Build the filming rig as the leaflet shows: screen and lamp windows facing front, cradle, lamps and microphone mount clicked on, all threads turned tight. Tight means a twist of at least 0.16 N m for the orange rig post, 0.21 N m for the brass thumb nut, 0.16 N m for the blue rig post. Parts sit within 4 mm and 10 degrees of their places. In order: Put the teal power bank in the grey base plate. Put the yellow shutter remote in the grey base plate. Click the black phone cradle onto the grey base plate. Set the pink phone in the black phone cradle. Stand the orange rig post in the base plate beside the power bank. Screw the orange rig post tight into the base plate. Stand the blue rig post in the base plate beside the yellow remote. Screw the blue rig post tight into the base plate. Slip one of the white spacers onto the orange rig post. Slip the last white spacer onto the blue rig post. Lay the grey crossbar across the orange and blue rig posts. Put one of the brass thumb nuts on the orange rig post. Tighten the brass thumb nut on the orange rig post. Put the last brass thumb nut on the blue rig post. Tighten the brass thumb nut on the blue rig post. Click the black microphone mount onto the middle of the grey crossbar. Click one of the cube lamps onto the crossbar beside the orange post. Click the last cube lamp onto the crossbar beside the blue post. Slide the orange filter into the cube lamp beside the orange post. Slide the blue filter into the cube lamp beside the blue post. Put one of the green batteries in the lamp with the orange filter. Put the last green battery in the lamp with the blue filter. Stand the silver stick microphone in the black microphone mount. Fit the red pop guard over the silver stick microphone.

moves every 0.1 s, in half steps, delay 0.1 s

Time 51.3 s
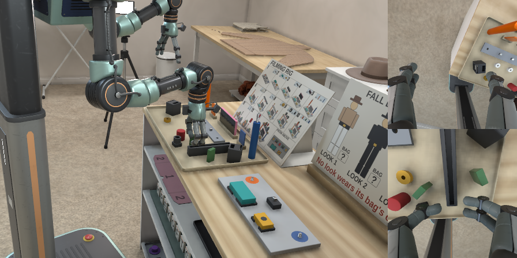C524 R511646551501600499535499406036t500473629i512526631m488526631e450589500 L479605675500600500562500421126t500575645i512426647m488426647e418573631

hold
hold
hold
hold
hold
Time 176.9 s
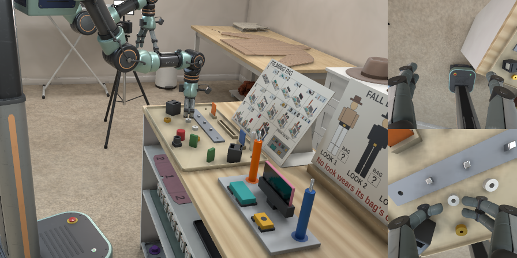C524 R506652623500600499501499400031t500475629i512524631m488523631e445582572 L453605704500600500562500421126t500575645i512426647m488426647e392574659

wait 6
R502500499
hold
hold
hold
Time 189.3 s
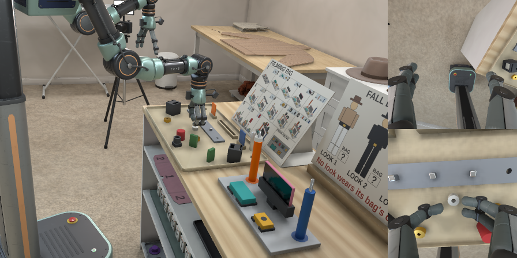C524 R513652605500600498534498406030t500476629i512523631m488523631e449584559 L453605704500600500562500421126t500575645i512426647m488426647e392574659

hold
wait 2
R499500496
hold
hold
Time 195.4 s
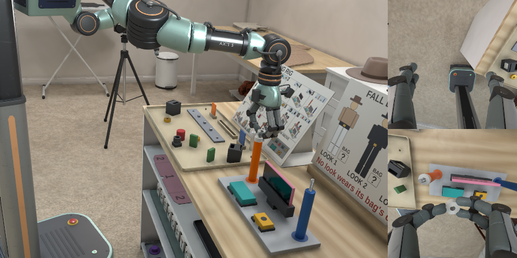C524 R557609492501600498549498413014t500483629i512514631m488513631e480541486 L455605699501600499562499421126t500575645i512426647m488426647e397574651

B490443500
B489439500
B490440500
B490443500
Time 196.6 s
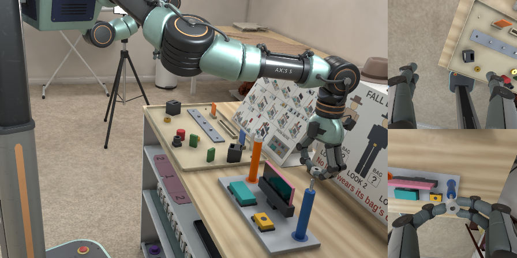C524 R580609449501600498549498413014t500483629i512514631m488513631e501541446 L478605657500600500562500421126t500575645i512426647m488426647e417574612

hold
hold
hold
hold
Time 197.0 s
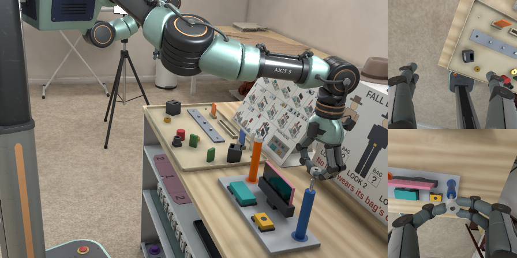C524 R581610448501600499549499413014t500483629i512514631m488513631e501541446 L479605655500600500562500421126t500575645i512426647m488426647e418574612

hold
R494500502
R494508502
R494510502
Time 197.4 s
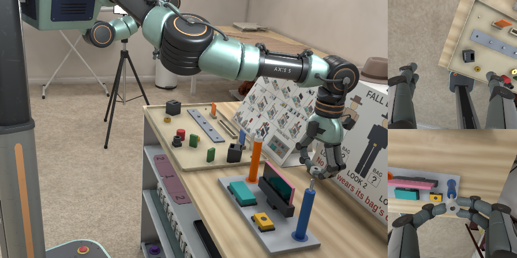C524 R580611449501600499549498413014t500483629i512514631m488513631e501542447 L478605656500600500562500421126t500575645i512426647m488426647e417574612

R494506502
hold
hold
hold
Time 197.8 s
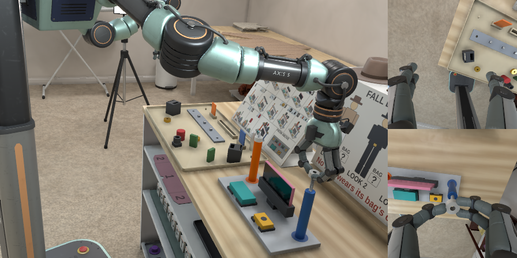C524 R580612449501600499549499413014t500483629i512514631m488513631e500542447 L479605656500600500562500421126t500575645i512426647m488426647e418574612

hold
hold
hold
hold
R496496499
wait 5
Ri500494496m500494496
hold
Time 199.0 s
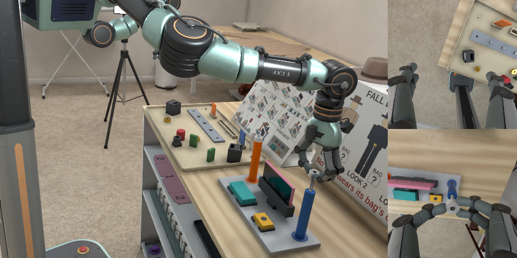C524 R580612449501600499549498413014t500482629i512514631m488513631e500542447 L479605656500600500562500421126t500575645i512426647m488426647e418574612

hold
R496498499498500499500
R496500499495500497500
R496500501493500496500
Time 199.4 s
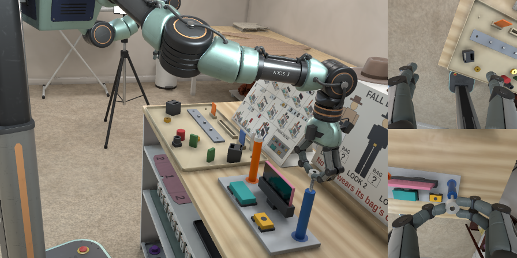C524 R580612449501600498549497413014t500482629i512514630m488513631e500542446 L479605656500600500562500421126t500575645i512426647m488426647e418574612

R496500501491500496500
R496500499493500498500
R496500499
R496502501
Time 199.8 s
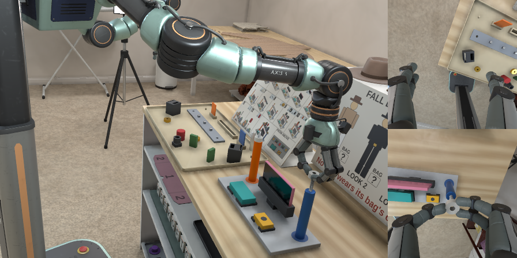C524 R580613449503600492549492413014t500482629i512514630m488513631e499543446 L478605656500600500562500421126t500575645i512426647m488426647e418574612

R496506501
R496506499
R496508499
R496508501
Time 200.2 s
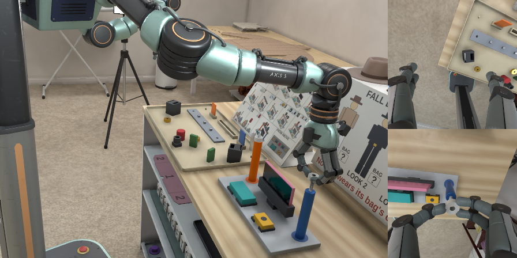C524 R580615449503600492549492413014t500482629i512514630m488513631e499544447 L479605656500600500562500421126t500575645i512426647m488426647e418574612

R496508501
R496506501
R496508499
R496508499
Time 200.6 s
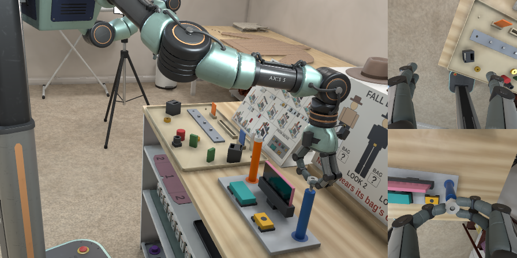C524 R580617449503600493549492413014t500482629i512514630m488513631e499545448 L479605656500600500562500421126t500575645i512426647m488426647e418574612

R496508501
R496508501
R496506501
R496506499
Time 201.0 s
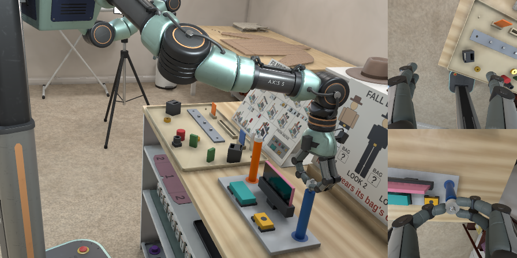C524 R580620449503600493549492413014t500482629i512514630m488513631e500547449 L479605656500600500562500421126t500575645i512426647m488426647e417574612

R496508499
R496508501
R496508501
R496504501
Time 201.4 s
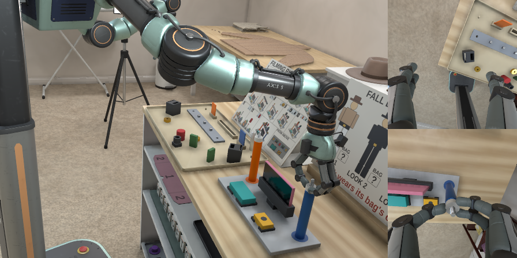C524 R580622449503600493549492413014t500482629i512514630m488513630e500548450 L479605656500600500562500421126t500575645i512426647m488426647e417574612

hold
hold
Rt500503499i500497499m500497499
Rt500500501i500499500m500499500
R496498499t500498500i500502500m500501500
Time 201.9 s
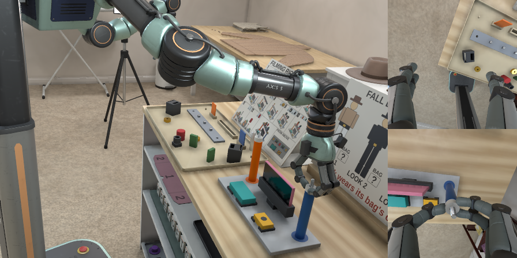C524 R580622449503600493549492413015t500482629i512514630m488513631e500548450 L478605656500600500562500421126t500575645i512426647m488426647e418573612

Rt500497500i500503500m500503500
Rt500496500i500504500m500504500
Rt500495500i500506500m500508500
Rt500498500
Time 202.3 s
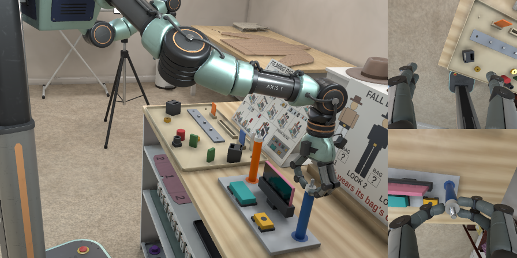C524 R580623449503600493549492413023t500478629i512518630m488517630e500548450 L479605656500600500562500421126t500575645i512426647m488426647e418574612

hold
R496492501
R496472501
R496444499504500501500
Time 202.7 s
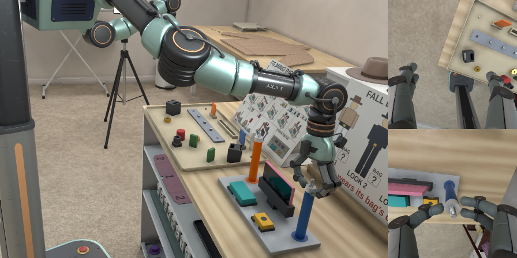C524 R580619449503600493549492413027t500477629i512521630m488522630e500547449 L479605656500600500562500421126t500575645i512426647m488426647e418574612

R496412499507500504500
R496392499509500504500
R496406499507500504500
R496432501505500503500
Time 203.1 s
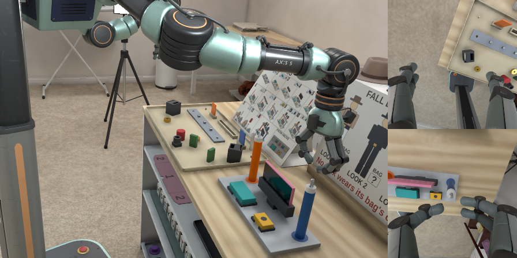C524 R580601449501600498549498413027t500477629i512521630m488522630e500535443 L478605656500600500562500421126t500575645i512426647m488426647e417574612

R496464501504500501500
hold
hold
hold
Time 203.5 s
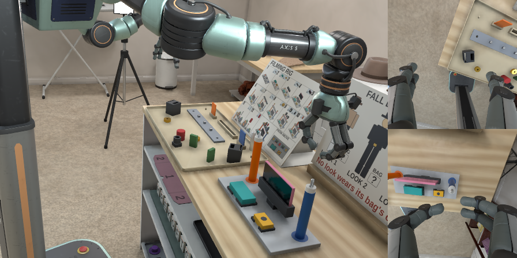C524 R580597449500600500549500413027t500477629i512521630m488522630e501532442 L479605656500600500562500421126t500575645i512426647m488426647e418574612

hold
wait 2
R494496500
hold
hold
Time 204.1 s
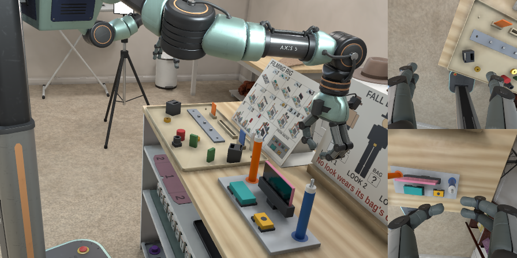C524 R580597449500600500549500413027t500477629i512521630m488522630e500532441 L479605656500600500562500421126t500575645i512426647m488426647e418574612

hold
B501504500
B505515500
B510530500
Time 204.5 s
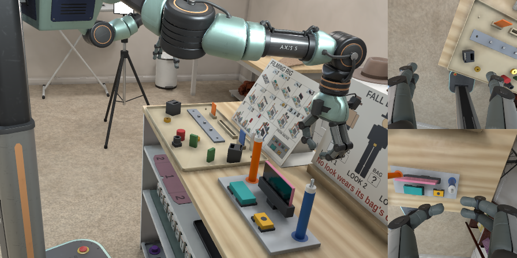C524 R580598449500600500549500413027t500477629i512521630m488522630e500532444 L478605656500600500562500421126t500575645i512426647m488426647e417574614

R491492511 B514543500
B516549500
B516549501
B514542501
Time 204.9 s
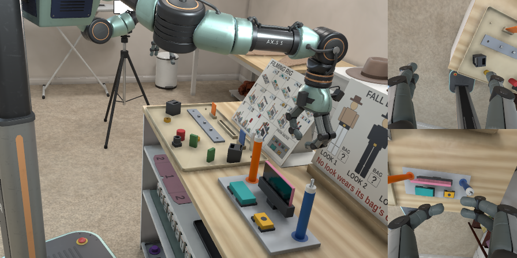C524 R573597469500600499549499413027t500477629i512521630m488522630e492531463 L471605676500600500562500421126t500575645i512426647m488426647e409573634

B509528500
B504512500
hold
hold
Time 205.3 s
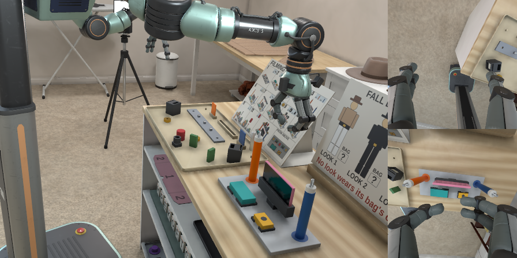C524 R569597479501600499549499413027t500477629i512521630m488522630e490532471 L467605686501600500562499421126t500575645i512426647m488426647e407574641

hold
hold
hold
hold
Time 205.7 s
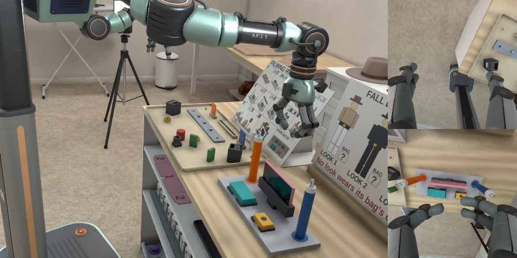C524 R570597478500600500549500413027t500477629i512521630m488522630e490532471 L468605685500600500562500421126t500575645i512426647m488426647e407573641

hold
hold
hold
R492500510500496500500
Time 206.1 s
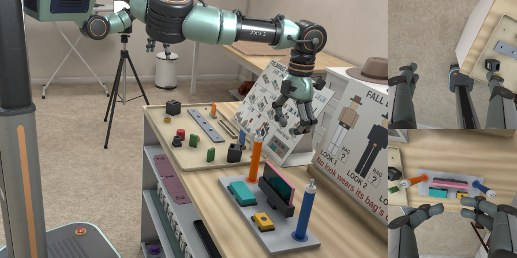C524 R570597478500600500549500413027t500477629i512521630m488522630e490532471 L468605685500600500562500421126t500575645i512426647m488426647e407574641

R487502526500492500500t500499500i500501500m500501500
R479506545500488500500
R473512561500484500500i500502500
R468520579500476500500m500501500
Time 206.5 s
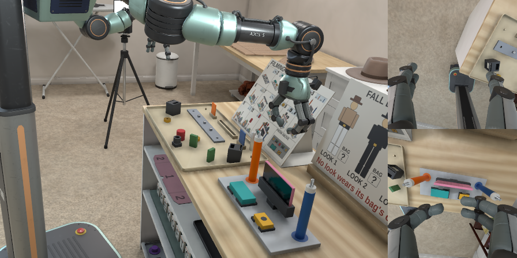C524 R567599485500600500555500416029t500476629i512522630m488522631e489532470 L468605685500600500562500421126t500575645i512426647m488426647e407574641

R463526593500472500500t500498500i500502500m500502500
R460528604500470500500
R458526611500468500500t500498500i500502500m500502500
R458526613502466499500
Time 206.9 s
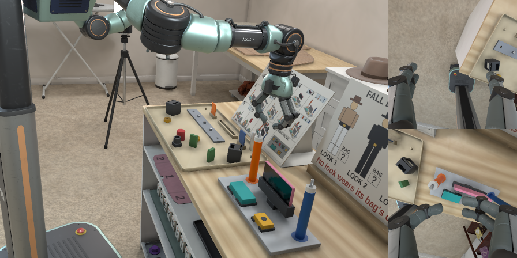C524 R560605506500600499571499430032t500475629i512524630m488524631e487544474 L468605685500600500562500421126t500575645i512426647m488426647e407574641

R460528611502468499500t500498500i500502500m500502500
R460530611500468500500
R460528611500468500500t500498500i500502500m500502500
R458528611500468500500
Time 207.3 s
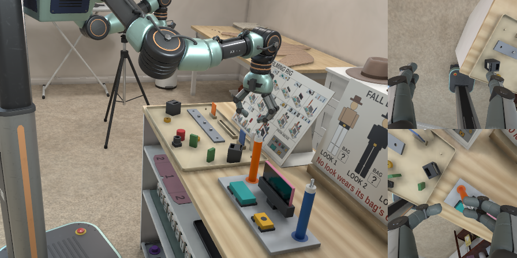C524 R551613533501600500588499452036t500473629i512526631m488526631e485562489 L468605685500600500562500421126t500575645i512426647m488426647e407574641

R458528611500466500500t500498500i500502500m500502500
R458530613500466500500
R460528611500468500500t500497500i500502500m500502500
R460528611500468500500
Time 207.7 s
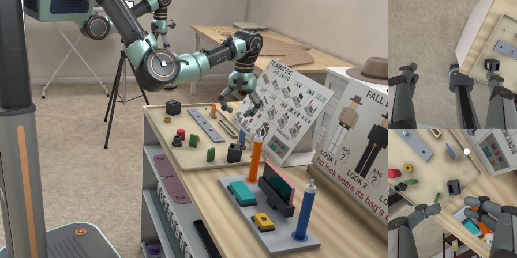C524 R544619555500600500596500473039t500471629i512528631m488528631e479577512 L468605685500600500562500421126t500575645i512426647m488426647e407574641

R459528609500468500500i500502500m500502500
R458530613500468500500i500502500
R459530609500468500500t500498501i500502500m500502500
R458530613502466499500i500502500m500502500
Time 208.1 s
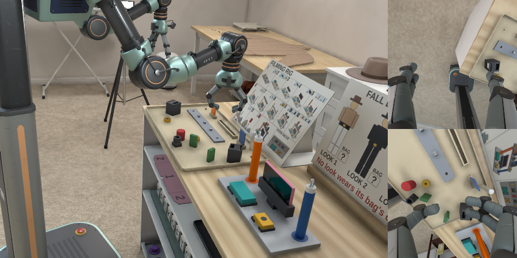C524 R535625579500600500600500496043t500469629i512530631m488530631e471582535 L468605685500600500562500421126t500575645i512426647m488426647e407574641

R460530611502466499500t500498500i500502500m500502500
R461536608500468500500
R463544599499472498500t500498501i500502501m500502501
R469552583501476498500t500499501
